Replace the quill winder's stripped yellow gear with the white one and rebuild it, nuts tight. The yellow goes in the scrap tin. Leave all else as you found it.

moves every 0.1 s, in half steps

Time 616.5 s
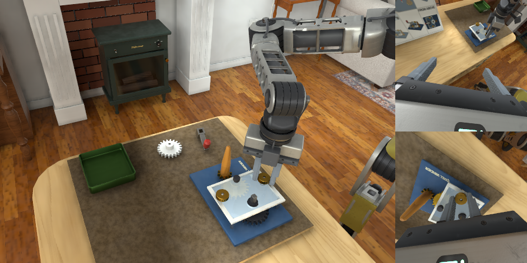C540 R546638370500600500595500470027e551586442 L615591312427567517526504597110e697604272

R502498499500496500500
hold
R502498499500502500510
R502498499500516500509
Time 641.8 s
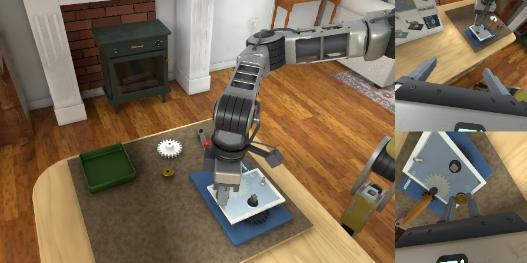C540 R522638358500600500501500400027e547587425 L615591312427567517526504597110e697604272

R502500499500396500500
R502500499500396500500
R502500499500394500500
R502500499500402500500
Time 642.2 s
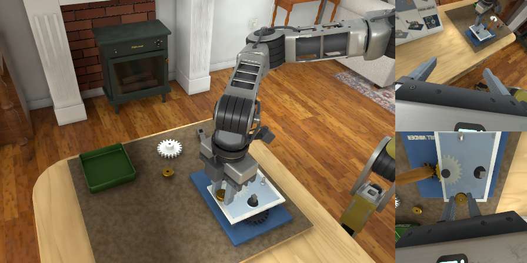C540 R522638358500600500571500429027e547585425 L615591312427567517526504597110e697604272

R502500499500438500500
R502500499500476500500
hold
hold
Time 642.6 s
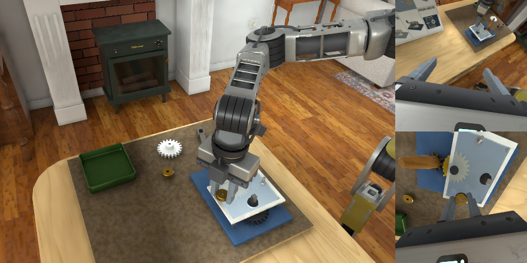C540 R522638358500600500583500444027e547585426 L615591312427567517526504597110e697604272

R502500499500516500510
R502500499500538500509
R500498500500568500500
R500500500500592500500
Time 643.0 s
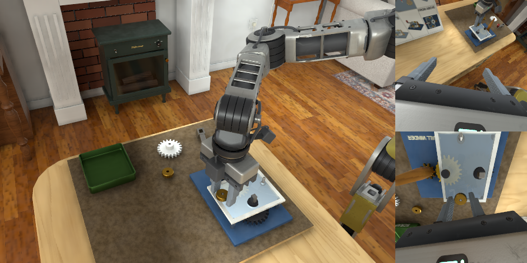C540 R522638358500600500557500418036e547585425 L615591312427567517526504597110e697604272

R500500500500604500500
R501500502500606500500
R498500501500606500500
R500500500500606500500
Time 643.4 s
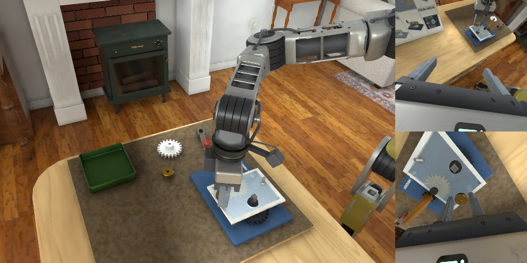C540 R522638358500600500483500402036e547587425 L615591312427567517526504597110e697604272

R500500500500608500500
R500500500498608501500
R500500500500606500500
R500500500500606500500
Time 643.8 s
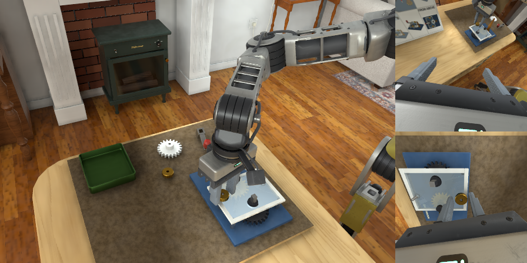C540 R522638358500600500423500436036e548588425 L615591312427567517526504597110e697604272

R500500500500606500500
R500500500500606500500
R500500500500606500500
R500500500500608500500
